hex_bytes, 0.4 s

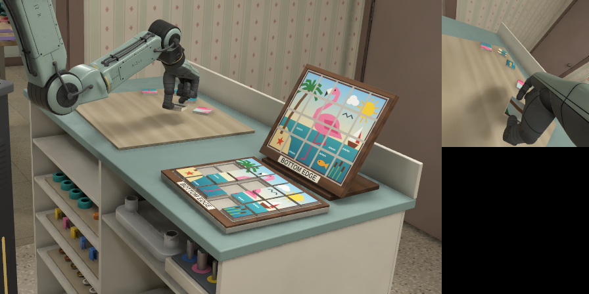R -90 553 1798, 0 100 1, 44 -1 90, 26, tips 23 25 129, 23 87 131, 8 53 77, -14 51 68. Base. Camera 611, 2 35 94, 100 -7 0

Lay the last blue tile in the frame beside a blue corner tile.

4BA56C7F6802806E0DE6880080080080080080080080D7F580080C7F4800800800
